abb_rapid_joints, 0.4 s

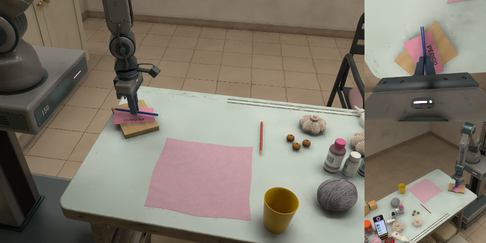R joints -18 36 -1 141 -2 -1 19, 369 90 46, 6 1 -100, -1 -100 -1, 6. Torso joints 521. Camera 692 -731 673, -16 77 -61, 98 20 0
MoveAbsJ [-17.8,35.9,-1.1,141.2,-2.1,-0.5,19.4], vmax, fine, tool0;
g_MoveTo 6.0;
Set_torso [520.8];

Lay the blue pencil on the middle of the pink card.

MoveAbsJ [-18.9,37.6,-2.0,140.9,-2.0,-1.8,19.4], vmax, fine, tool0;
g_MoveTo 0.4;
